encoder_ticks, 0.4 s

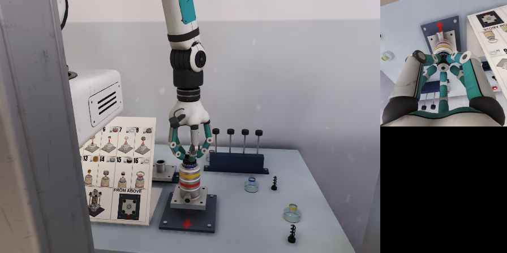R joints 33 34 130 0 15 -55, 377 -203 192, 0 0 -100, 92 39 0, 31, tips 0 -24 147, 22 -7 146, 14 19 146, -14 19 147, -23 -8 146. Torso joints 936. Base. Camera -326 -287 520, 94 11 -34, 11 -99 -1
2419,2438,3530,2044,2224,1419,31,0,-24,147,22,-7,146,14,19,146,-14,19,147,-23,-8,146,936,0,0,2048

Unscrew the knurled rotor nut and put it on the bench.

2421,2438,3532,2053,2221,1955,31,0,-24,147,21,-7,146,13,19,146,-14,19,146,-23,-8,146,936,0,0,2048
